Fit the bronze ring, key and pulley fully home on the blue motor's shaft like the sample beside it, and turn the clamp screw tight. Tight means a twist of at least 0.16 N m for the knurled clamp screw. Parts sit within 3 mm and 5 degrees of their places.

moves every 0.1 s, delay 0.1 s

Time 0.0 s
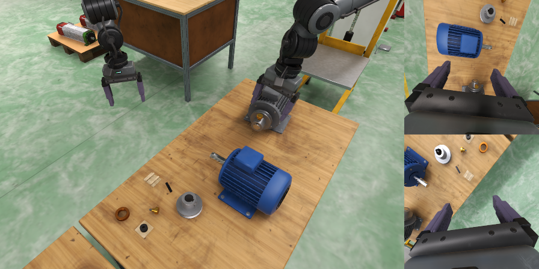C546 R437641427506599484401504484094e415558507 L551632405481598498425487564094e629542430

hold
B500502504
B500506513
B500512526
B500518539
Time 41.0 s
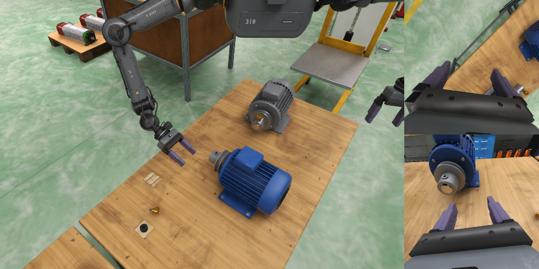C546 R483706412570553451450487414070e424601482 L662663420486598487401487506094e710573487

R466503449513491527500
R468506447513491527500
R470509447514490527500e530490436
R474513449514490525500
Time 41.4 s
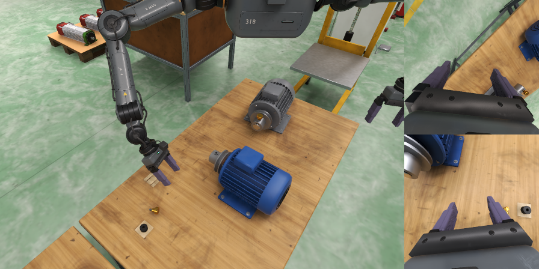C546 R468709390547584474467489406070e431595463 L662663420486598487401487506094e710573487

R477517452513491523500
R482522463512492519500
R489522472509494514500
R495517483505497509500
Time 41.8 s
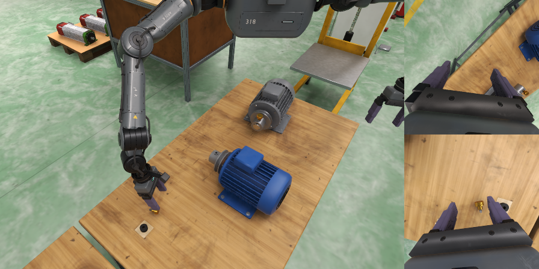C546 R459716373524597494481498402070e455600438 L662662420486598487401487506094e710573487

R499512493502498504500
R500507498501499502500
hold
hold
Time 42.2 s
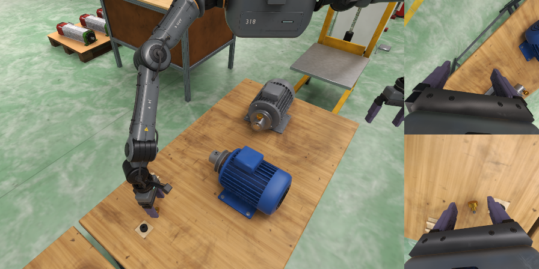C546 R459719371520598496482500402070e462604435 L662662420486598487401487506094e710573487

hold
hold
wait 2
R500504500500500499471
R500507500500501499500
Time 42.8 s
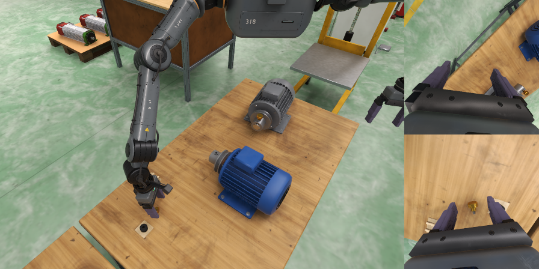C546 R459720371521598496482500402070e462605435 L662662420486598487401487506094e710573487

R501512501
R501514500500501500500
R501515500
R500514499
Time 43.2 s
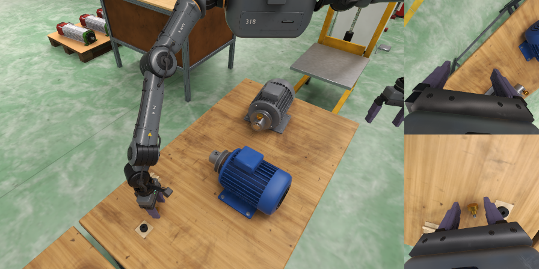C546 R459725371521598496481500402041e467611435 L662662420486598487401487506094e710573487

R500510500
R500506500
hold
hold
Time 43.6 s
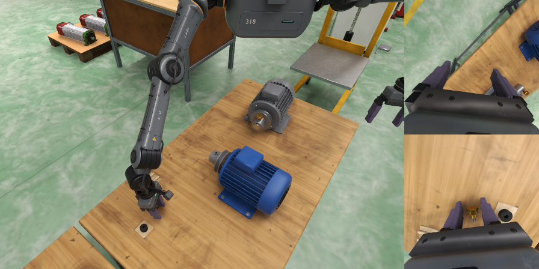C546 R459728371521598496481500402041e471616435 L662662420486598487401487506094e710573487

hold
R500500500500500500460
hold
hold
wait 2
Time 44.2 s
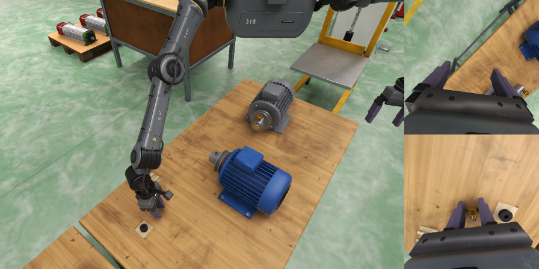C546 R459728371521598496481500402026e471616435 L662662420486598487401487506094e710573487

hold
R500498500
R500494500
R501485501500500497500
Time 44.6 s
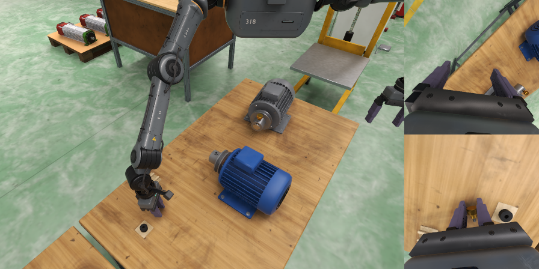C546 R459727371522598496481500402026e470614435 L662662420486598487401487506094e710573487

R504475503501498493500
R510464507502496488500
R518457513503495481500
R524454520503494476500
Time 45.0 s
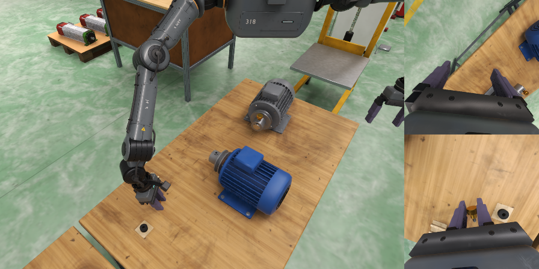C546 R464713374538592499486505401026e457602437 L662662420486598487401487506094e710573487

R530455526503493473500
R534458529503493472500
R537461532503493472500
R539465534503493471500
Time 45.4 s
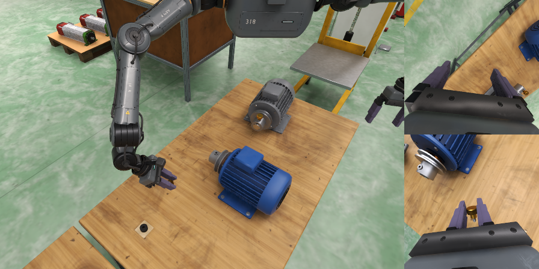C546 R478695386571570507499511401026e444595445 L662662420486598487401487506094e710573487

R540468535502494471500
R541471537501494471500
R541474538501495471500
R540480538501496471500
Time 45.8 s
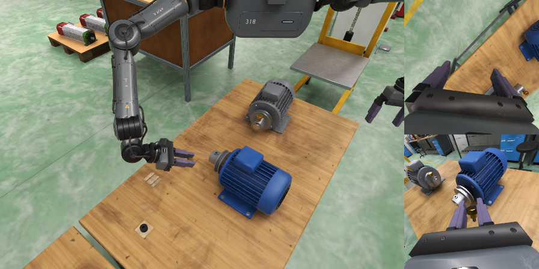C546 R496682401592535515513509401026e437599454 L662662420486598487401487506094e710573487

R539487538501496470500
R535498534501497471500
R530510529501498474500
R521518521500498480500
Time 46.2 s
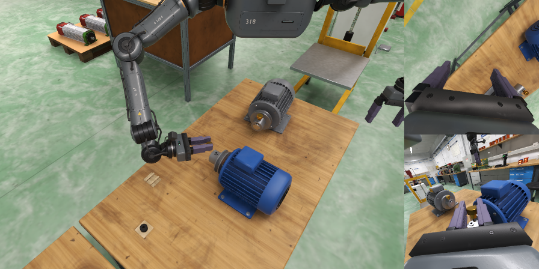C546 R511680416598494520520503402026e440615461 L662662420486598487401487506094e710573487

R513521513500499486500
R506518506500500492500
R502511503
R500505500
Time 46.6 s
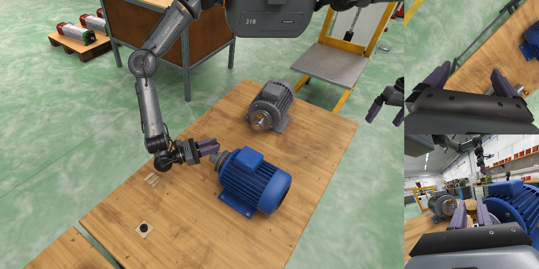C546 R515688420596480521521499402026e449626460 L662662420486598487401487506094e710573487

hold
R500501500
hold
hold
hold
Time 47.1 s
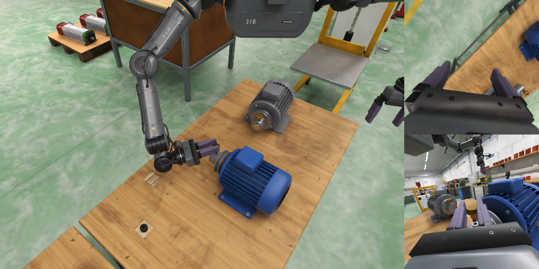C546 R515688419596481521521500402026e449626460 L662662420486598487401487506094e710573487

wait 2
R500500500
R500501500
R500503500500500499500
R500504500
R500504500
R500505500
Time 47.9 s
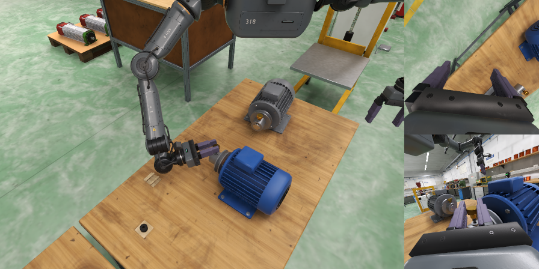C546 R515690419596480521521499402026e451628460 L662662420486598487401487506094e710573487

R500505500
R500505500
R499503500
R499502500
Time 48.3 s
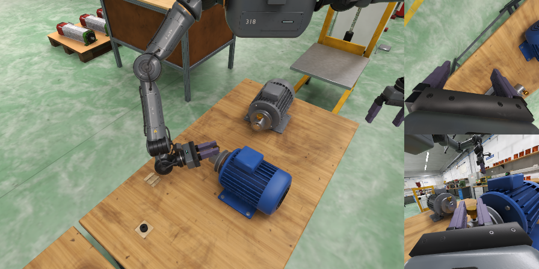C546 R515692420596480521521500402026e452629460 L662662420486598487401487506094e710573487

R499501500500500500500
hold
hold
R499501500500500500515
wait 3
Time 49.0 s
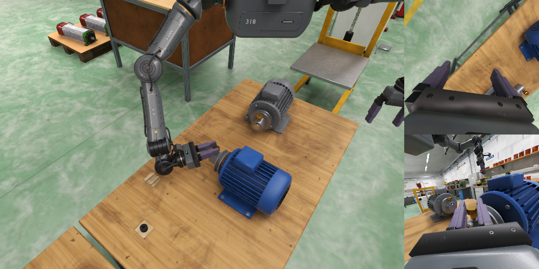C546 R515692419596479521521500402026e453629460 L662662420486598487401487506094e710573487

hold
hold
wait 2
R500498500
R500495500499500501500
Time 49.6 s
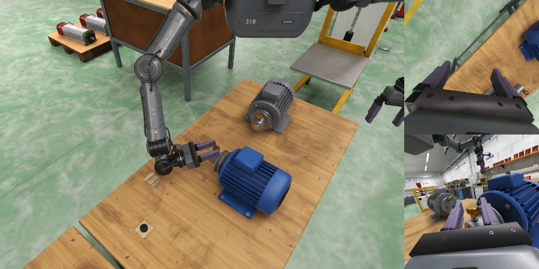C546 R515692420596479521521500402041e452629460 L662662420486598487401487506094e710573487

R500493500498500504500
R500491500497500507500
R501492500494500513500
R502495500491500519500
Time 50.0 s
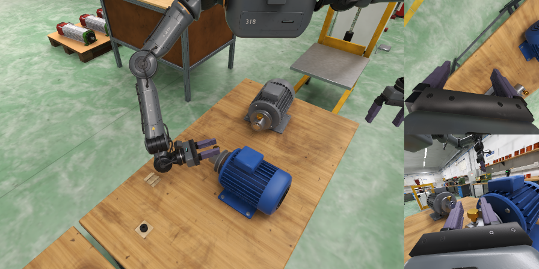C546 R516688420597492522521497402041e445621460 L662662420486598487401487506094e710573487

R501498500489500523500
R501501500488499525500
R500503501487498525500
R499503501487498526500
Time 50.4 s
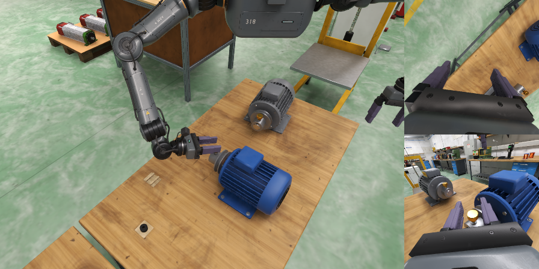C546 R516688420594526521524490404041e436602458 L662663420486598487401487506094e710573487

R499503500488497527500
R499503499488496527500
R499502499488496526500e500472491
R498502500489495526500
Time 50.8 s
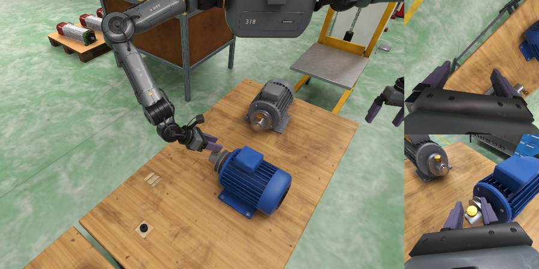C546 R516689420572568516535483408041e433589456 L662662420486598487401487506094e710573487

R498501499490495527500
R498501499490495527500
R498501499490494527500
R498501499491494527500
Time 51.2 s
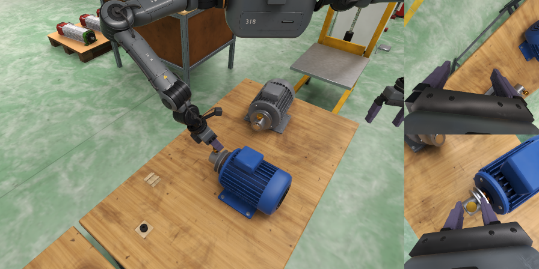C546 R515690420542590509547487413041e439580448 L662662420486598487401487506094e710573487

R498502499493494526500
R498505499494495522500
R498508498495496517500
R499510500497498511500
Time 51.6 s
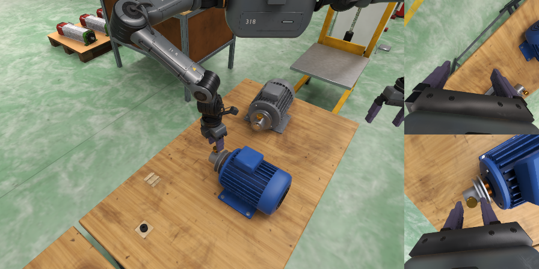C546 R514691419508600501558497418041e453577435 L662662420486598487401487506094e710573487

R499509500499499505500
R499506500
R499504500
hold
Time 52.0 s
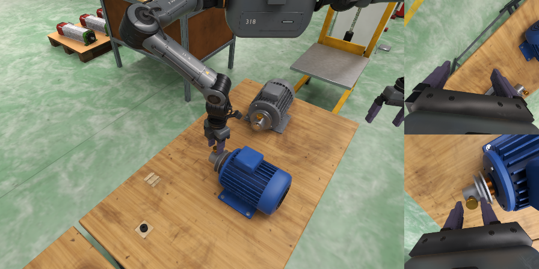C546 R513694419501600500559500419041e456579433 L662662420486598487401487506094e710573487

hold
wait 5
R501500500500500500460
hold
R501500500
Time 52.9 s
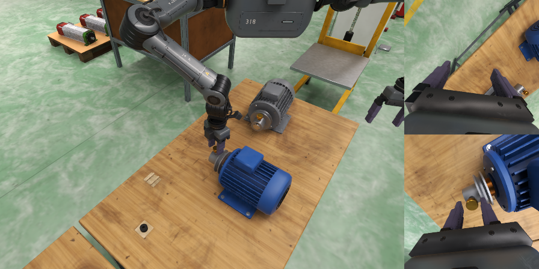C546 R514695419501600500559499419040e457579433 L662662420486598487401487506094e710573487

R501500500500504500500
R501500500500523501500
R501500500500543500500e498507502
R501501500500553500500
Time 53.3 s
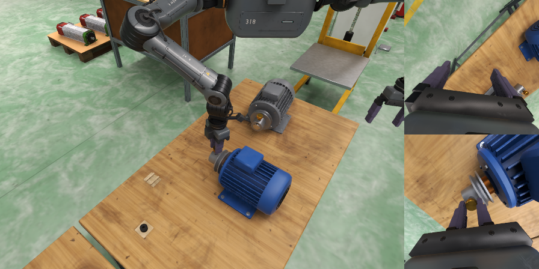C546 R514695419500600499529499404026e456581433 L662662420486598487401487506094e710573487

R500501500501554500500
R500501500500554500500
R500501500500555500500
R501500500500555500500e495509504
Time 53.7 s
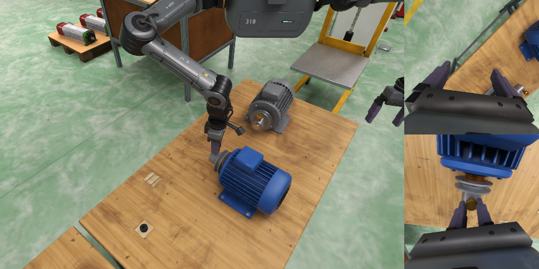C546 R514695419500600500449500414026e454586435 L662663420486598487401487506094e710573487

R501501500500554500500
R500501500500554500500
R500501500500555499500e496509505
R500501499500555500500
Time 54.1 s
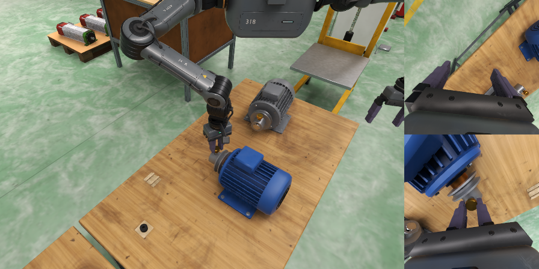C546 R514695419500600500401500490026e452590437 L662662420486598487401487506094e710573487

R500501500500554500500
R500501500499554500500
R500501500499554500500e497507504
R500501500500555500500
